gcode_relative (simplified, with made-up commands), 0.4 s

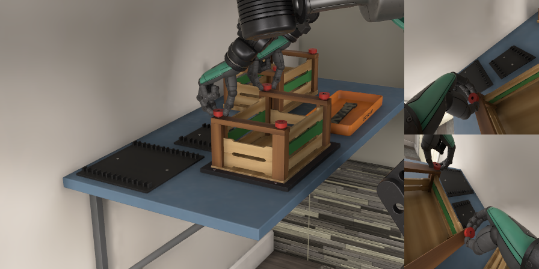R 519 -130 156, -1 0 -100, 83 55 -1, 19, tips 15 30 123, 24 63 124, 6 64 125, -9 41 57, -22 41 52. L 519 119 157, 0 0 -100, -100 -2 0, 18, tips 17 -31 124, 24 -63 125, 5 -64 124, -10 -41 57, -21 -40 52. Base. Camera -284 1435 667, 51 -79 -35, -84 -54 -3

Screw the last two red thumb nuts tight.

T1 G91 G1 X0.6 Y0.4 Z0.2 A0.1 B-0.5 C-34.4 S4.2
T1 M100 (ring) -0.5 2.5 -1.4
T2 G91 G1 X-1.0 Y-0.3 Z-0.6 A0.5 B0.5 C-34.3 S3.2
T2 M100 (thumb) -1.7 0.9 0.1
